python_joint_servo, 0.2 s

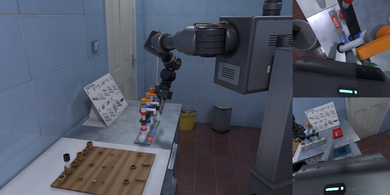R joints 80 54 -124 105 20 -7 -104, 605 -215 293, 66 67 -35, 71 -70 0, 48. L joints 86 10 -125 74 -76 3 84, 533 245 159, -11 34 -93, 95 32 1, 25. Torso joints 931. Camera -646 788 682, 88 -35 -33, -37 -93 -1
right.servo_j([1.403, 0.941, -2.156, 1.834, 0.351, -0.125, -1.816])
right.gripper.move(0.048)
left.servo_j([1.508, 0.181, -2.173, 1.295, -1.326, 0.056, 1.465])
left.gripper.move(0.025)
torso.move(0.931)

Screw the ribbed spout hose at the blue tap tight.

right.servo_j([1.404, 0.942, -2.157, 1.836, 0.351, -0.126, -1.817])
left.servo_j([1.514, 0.170, -2.199, 1.258, -1.311, 0.125, 1.553])
left.gripper.move(0.000)
